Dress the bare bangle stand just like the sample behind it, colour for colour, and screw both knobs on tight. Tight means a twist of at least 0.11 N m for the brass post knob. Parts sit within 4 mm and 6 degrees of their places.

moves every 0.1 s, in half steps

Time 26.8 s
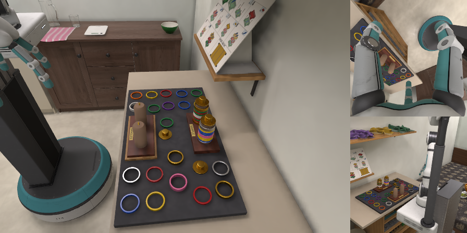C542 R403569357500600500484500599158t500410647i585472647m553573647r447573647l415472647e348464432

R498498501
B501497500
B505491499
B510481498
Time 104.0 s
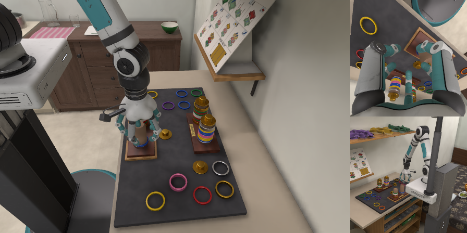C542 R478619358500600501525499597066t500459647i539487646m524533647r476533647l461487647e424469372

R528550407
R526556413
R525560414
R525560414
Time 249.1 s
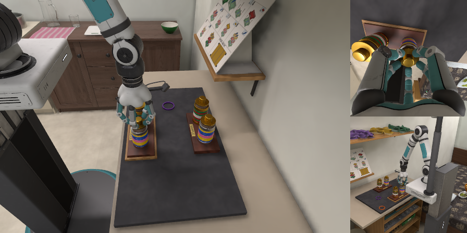C542 R472620376500600500444500417038t500473647i526492646m516522647r484522647l474491646e422468379

R499500498500398500500
R499498498500398500500
R499498498500396500500
R497498499500396500500
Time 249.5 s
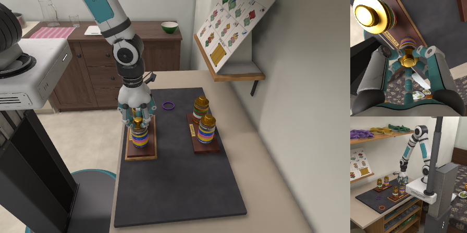C542 R472620376500600500519500402038t500473647i526492646m516522647r484522647l474491646e422468379

R497498499500398500500
R499498498500398500500
R498500497500398500500
R498500497500398500500
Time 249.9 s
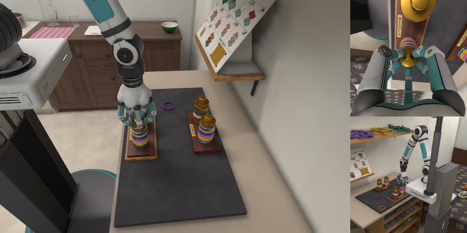C542 R472620376500600500583500444038t500473647i526492646m516522647r484522647l474491646e422468379

R497498499500396500500
R497498499500396500500
R499498498500398500500
R499498498499398498500
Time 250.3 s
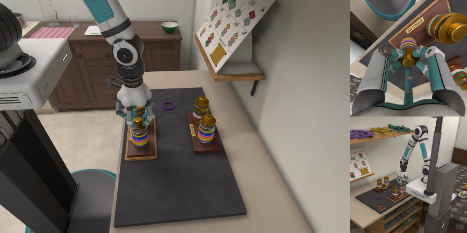C542 R472620376500600500598500519038t500473647i526492646m516522647r484522647l474491646e422468379

R499500498499398498500
R497500499498398501500
R497498499498396501500
R499498498500396500500
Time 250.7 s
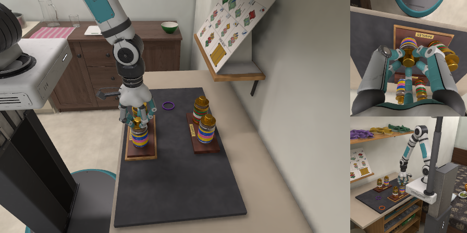C542 R472620376500600500555500583038t500473647i526492646m516522647r484522647l474491646e422468379

R499498498500398500500
R499498498500398500500
R497498499500398500500
R497498499500398500500t500502500i498500500m499498500r501498500l501501500
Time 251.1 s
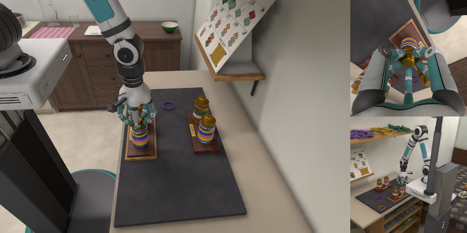C542 R472620376500600500481500598038t500473647i526492646m516522647r484522647l474491646e422468379

R499500498500396500500t500502499m499498499r501498499
R499500498500396500500t500505498i493502497m495494497r504494497l507502497
R498498497500398500500t500502500i499501500m499499500r501499500l501500500
R496498498500404500500t500503501i497501501m498498501r502498501l503501501
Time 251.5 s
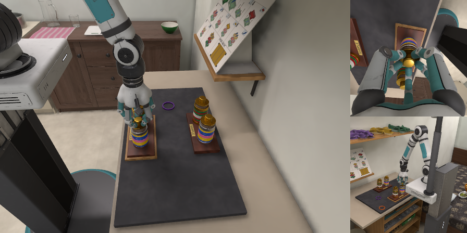C542 R472620376500600500417500555029t500477645i522493645m513518645r487518645l478493645e422468379

R497498499500428500500t500502501m499499501r501499501
R497498499500454500500t500504501i497501501m498497501r502497501l503501501
R499498498500478500500t500505500i495502500m497496500r503496500l505502500
Rt500505500i494502500m497496500r503496500l506502500
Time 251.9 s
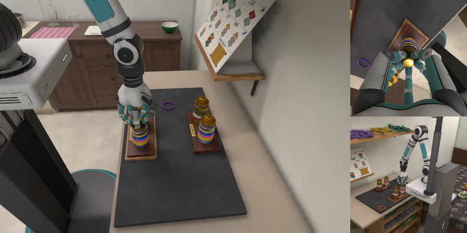C542 R472619376500600500402500519025t500480647i520493647m512517647r488517647l480493647e422468379

Rt500500499i494502499r500499499l506502499
Rt500505498i494502497m496495497r504495497l506502497
R497500499500506500500t500510495i488504493m492489493r508489493l512504493
R497500499500530500500t500515492i482506488m489484488r512484489l518506488
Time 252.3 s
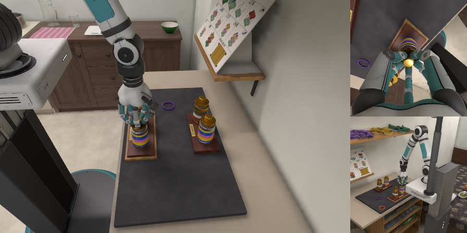C542 R472619376500600500402500521023t500481647i518494647m511516647r489516647l481494647e422468379

R499500498502558499500r511484489l519505488
R499500498502582499500m489485489l518505489
R497498499500596500500t500513493
R497498499500602500500
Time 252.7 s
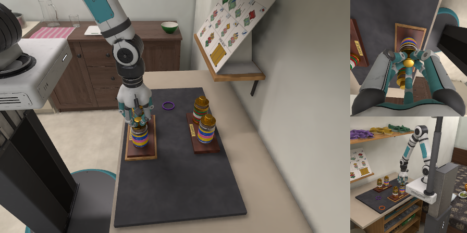C542 R472620376500600500429500571021t500482646i518494646m511515646r489516646l482495646e422468379

R497498499500602500500
R499498498500602500500
R499498498500604500500
R499498498500604500500
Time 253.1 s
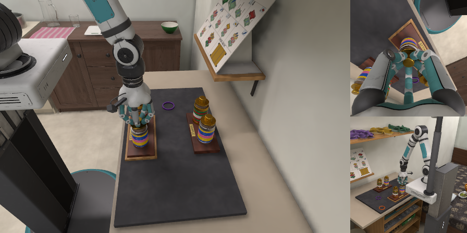C542 R472620376500600500501500600021t500482646i518494646m511515646r489516646l482494646e422468379

R499498498500602500500
R499498498500602500500
R499498498502602499500
R499498498501604497500
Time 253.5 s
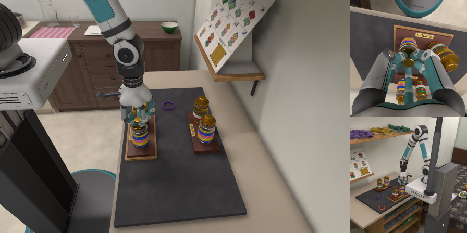C542 R472620376500600500571500571021t500482647i518494646m511515646r489515646l482494646e422468379

R499498498500604500500
R499498498500602500500
R499498498500602500500
R499498498500604500500
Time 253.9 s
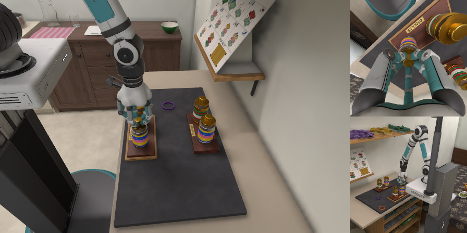C542 R472620376500600500600500500021t500482647i518494646m511515646r489515646l482494646e422468379

R499498498502604499500
R499498498502602499500
R499498498500602500500
R499498498500602500500
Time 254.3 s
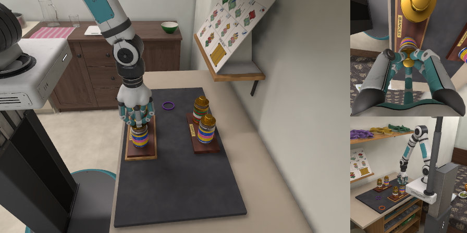C542 R472620376500600500570500429021t500482647i518494646m511515646r489515646l482494646e422468379

R499498498500604500500
R498498497500604500500
R498498497499602498500
R499498498499602498500
